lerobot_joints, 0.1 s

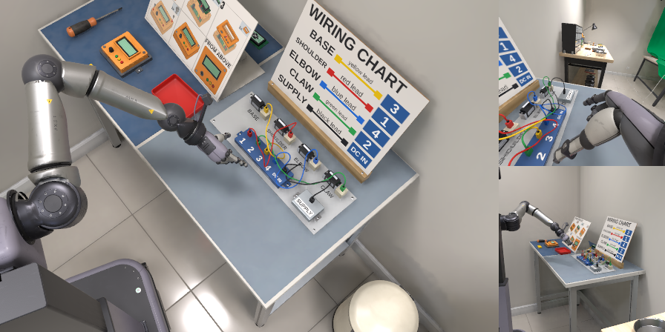R joints 110 6 -68 121 33 -11 114, 138 -584 149, 7 -67 -74, -100 -9 -1, 60, tips 12 -10 103, 13 88 104, 5 37 62, -8 34 55. Torso joints 811. Base. Camera -394 -377 1286, 38 -18 -91, -38 -93 2
{"j1.pos": 109.8, "j2.pos": 6.3, "j3.pos": -68.3, "j4.pos": 121.2, "j5.pos": 32.9, "j6.pos": -10.8, "j7.pos": 113.9, "grip.pos": 74, "thumb_x.pos": 12.2, "thumb_y.pos": -9.7, "thumb_z.pos": 103.5, "index_x.pos": 12.5, "index_y.pos": 88.3, "index_z.pos": 103.8, "middle_x.pos": 5.4, "middle_y.pos": 36.7, "middle_z.pos": 62.3, "ring_x.pos": -8.3, "ring_y.pos": 33.8, "ring_z.pos": 55.4, "t1.pos": 810.9, "forward.pos": 0.0, "left.pos": 0.0, "turn_left.pos": 0.0}

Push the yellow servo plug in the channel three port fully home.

{"j1.pos": 116.4, "j2.pos": 2.3, "j3.pos": -69.5, "j4.pos": 129.7, "j5.pos": 31.2, "j6.pos": -6.4, "j7.pos": 110.2, "grip.pos": 76, "thumb_x.pos": 12.3, "thumb_y.pos": -11.0, "thumb_z.pos": 103.3, "index_x.pos": 12.6, "index_y.pos": 89.0, "index_z.pos": 103.6, "middle_x.pos": 5.4, "middle_y.pos": 36.7, "middle_z.pos": 61.7, "ring_x.pos": -8.3, "ring_y.pos": 33.6, "ring_z.pos": 54.9, "t1.pos": 810.9, "forward.pos": 0.1, "left.pos": 0.0, "turn_left.pos": 0.0}
